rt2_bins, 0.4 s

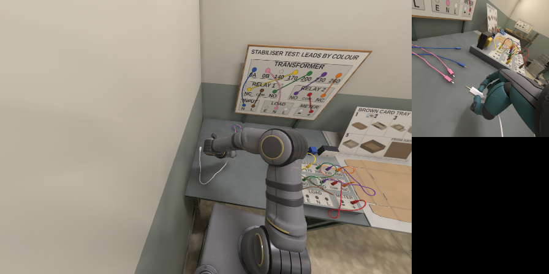R 455 166 95, 35 10 -93, 15 -99 -5, 2, tips 15 28 90, 17 48 92, 6 37 53. Base. Camera 14 179 765, 62 17 -77, 26 -97 0

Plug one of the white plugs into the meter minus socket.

0 120 59 175 118 171 185 255 129 132 126 129 124 125 128 128 128 128 128 128
